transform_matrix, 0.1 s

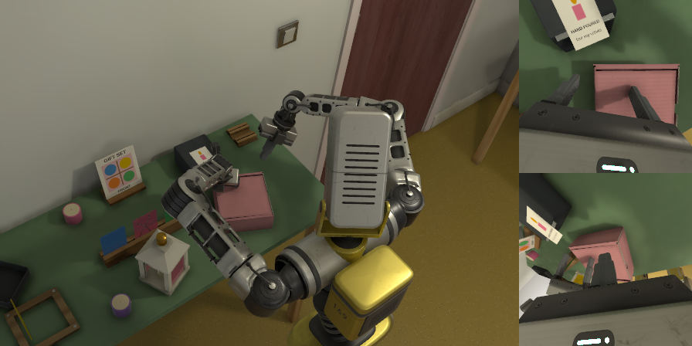R 529 -160 137, 1 46 -89, -54 -74 -40, 0. L 548 -5 81, 34 -28 -90, -63 -77 0, 89. Base. Camera -431 717 1592, 48 -43 -76, -60 -80 7
right matrix: 0.843 -0.537 0.008 0.529 -0.479 -0.745 0.464 -0.160 -0.243 -0.395 -0.886 0.137; gripper: 0.000
left matrix: 0.692 -0.635 0.344 0.548 -0.569 -0.773 -0.282 -0.005 0.445 -0.001 -0.895 0.081; gripper: 0.089
base: 0.000 0.000 0.000

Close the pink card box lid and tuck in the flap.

right matrix: 0.870 -0.489 -0.065 0.556 -0.460 -0.853 0.248 -0.150 -0.176 -0.186 -0.967 0.115
left matrix: 0.690 -0.633 0.349 0.548 -0.574 -0.774 -0.268 -0.006 0.440 -0.015 -0.898 0.077
